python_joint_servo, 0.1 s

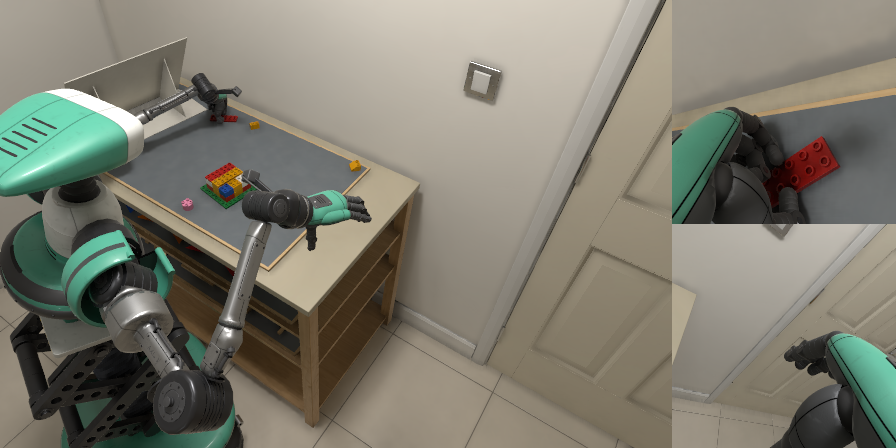R joints 136 92 -83 122 -96 79 -149, 469 -356 330, 27 0 -96, 96 1 27, 96, tips 15 -12 123, 21 106 124, 4 106 125, -13 107 122, -28 104 102. L joints 55 53 -27 71 28 -77 52, 619 547 12, -1 0 -100, -61 -79 0, 13, tips 17 -27 106, 17 -66 108, 6 -43 75, -10 -40 66, -21 -39 60. Torso joints 173. Base. Camera 64 -912 1071, 41 55 -73, 82 -58 2
right.servo_j([2.372, 1.598, -1.456, 2.131, -1.675, 1.373, -2.609])
right.gripper.move(0.096)
right.move_thumb(0.015, -0.012, 0.123)
right.move_index(0.021, 0.106, 0.124)
right.move_middle(0.004, 0.106, 0.125)
right.move_ring(-0.013, 0.107, 0.122)
right.move_little(-0.028, 0.104, 0.102)
left.servo_j([0.968, 0.923, -0.471, 1.231, 0.493, -1.350, 0.915])
left.gripper.move(0.013)
left.move_thumb(0.017, -0.027, 0.106)
left.move_index(0.017, -0.066, 0.108)
left.move_middle(0.006, -0.043, 0.075)
left.move_ring(-0.010, -0.040, 0.066)
left.move_little(-0.021, -0.039, 0.060)
torso.move(0.173)
base.move(0.000, 0.000, 0.000)

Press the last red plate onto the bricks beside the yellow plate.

left.servo_j([0.968, 0.923, -0.471, 1.231, 0.492, -1.349, 0.915])
left.gripper.move(0.005)
left.move_thumb(0.018, -0.032, 0.106)
left.move_index(0.018, -0.061, 0.108)
left.move_middle(0.006, -0.044, 0.074)
